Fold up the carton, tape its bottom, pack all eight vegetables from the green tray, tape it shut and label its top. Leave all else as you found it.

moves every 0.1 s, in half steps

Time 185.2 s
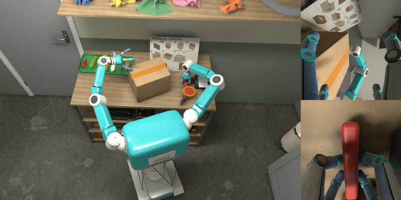C557 R574901555504600502565498424028t500480623i520500622m500521622r479500622e617831501 L460830554590526535492432573126t500573623i573500623m500427623r428500623e406843469

Rt499527482i462504470m497459465r541503463
Rt499527482i462504470m497459465r541503463
Rt499527482i462504470m497459465r541504463
Rt499527482i462504470m497459465r541504463
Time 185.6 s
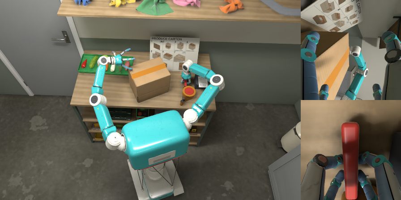C557 R574901555504600502565498424028t500480623i520500622m500521622r479500622e617831501 L461830554590526535492432573126t500573623i573500623m500427623r428500623e407843469

R502508498502502502500t499520488i471502481m498468478r533502477
Rt500506497i490501496m499489495r511501495
Rt500499500i501500500m500501500r499500500
Rt500498500i502500500m500502500r498500500
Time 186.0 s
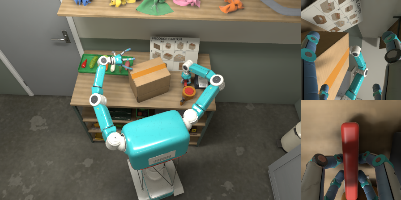C557 R574902555504600502565499424031t500478623i522500623m500522622r478500621e617831501 L461830554590526535492432573126t500573623i573500623m500427623r428500623e407843469

Rt500497500i503500500m500503501r496500501
Rt500496500i504500500m500504501r495500501
Rt500486500i515500500m500514501r485500501 L502496498
Rt500482499i517500500m500517500r483500500
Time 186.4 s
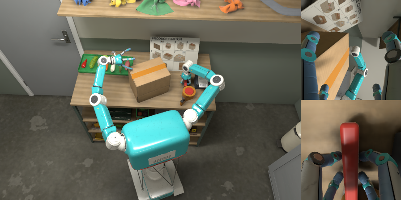C557 R574903555504600502564499424049t500468623i530500623m500530623r469500623e618831501 L461830554590526535492432573126t500573623i573500623m500427623r428500623e407843469

R500496498t500488499i512500500m500512500r489500500
Rt500496500m500505500r495500500
hold
hold
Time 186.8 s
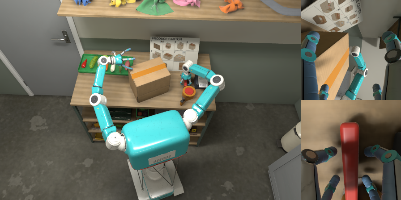C557 R574903555504600502564499423065t500461623i539500623m500539623r461500623e618831501 L461830554590526535492432573126t500573623i573500623m500427623r428500623e407843469

hold
hold
R502496498
R502496496
hold
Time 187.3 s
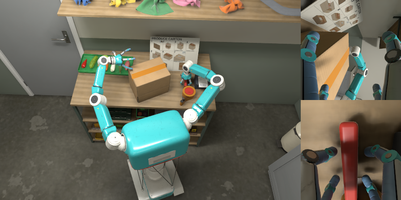C557 R575902555503600502564500423064t500461623i539500623m500539623r461500623e618831500 L461830554590526535492432573126t500573623i573500623m500427623r428500623e407843469

hold
R500490498t500499500i501500500m500501500r499500500 L499494494t500499500i499500500m500501500
R498460498500498502500t500491500i510500500m500510500r490500500 L493484473506500499500t500491500i491500500m500510500r509500500
R494430497500498504500t500482500i518500500m500518500r482500500 L486474448510500497500t500492502i493500502m500507502r507500502
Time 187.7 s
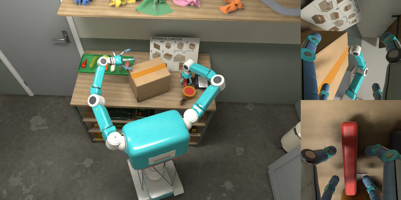C557 R574897555502600502565500424073t500456623i543500623m500543623r457500623e618831500 L460828551590525535491430571122t500568624i568500624m500432624r432500624e403844468

R486424496498496516500t500479500i521500500m500521500r479500500 L481474433513500495500t500483504i474500505m500526505r526500505
R480436500495492530500e508488487 L483482436515500496500t500498499i497500499m500503499r502500499
R471454505491488545500 L488506444515500496500i501500498m500499498
R463464508490484557500t500498500 L489528452515500496500t500505497i507500496m500493496r492500496
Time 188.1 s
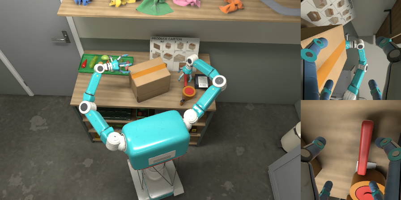C557 R569886555482598498568511427108t500439623i560500623m500560623r440500623e620828497 L457826539591519538489424564106t500561624i559500625m500441625r441500625e388851458

R459470509489482563500 L490548463513500495500t500499500i499500499m500501499r501500499
R459470509489482565500i501500500m500501500 L493560471512500497500t500481501i471500500m500529500r528500500
R457472509487484565500 L493566473512500497500t500499500i501500500m500499500r500500499
R457472509487484565500 L493566473513500495500i506500499r494500499
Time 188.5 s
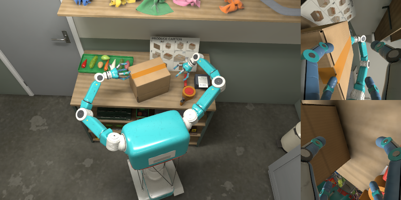C557 R558879558436575483563540434110t500438623i562500623m500561623r439500623e620834500 L455841532591512540486418556092t500555624i550500625m500450625r449500625e381863451

R457472507489482565500 L495566473513500495500m500485498
R455474507489482565500e477540530 L495564473514500498500
R455474507489482565500 L493566473512500497500
R453472509489484565500 L493566475513500495500
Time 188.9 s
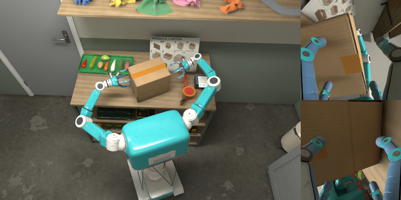C557 R547872560412535469547562437110t500438623i562500623m500562623r439500623e615843507 L453855526591505541483414548110t500562623i561500623m500438623r439500624e378877443

R453474509487484565500 L495568473513500495500
R457476507489484561500 L495560475512500497500
R474484501494490538500 L498536484
R492492499496496514500 L501510492
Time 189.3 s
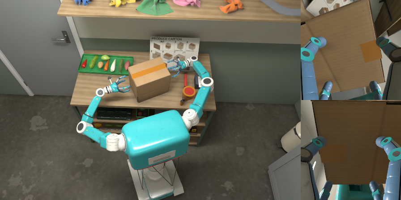C557 R540868561409501460529571436110t500438623i562500623m500562623r439500623e606855513 L452865523591500541481411542110t500562623i561500623m500438623r438500624e378889437

hold
L500498498
hold
hold
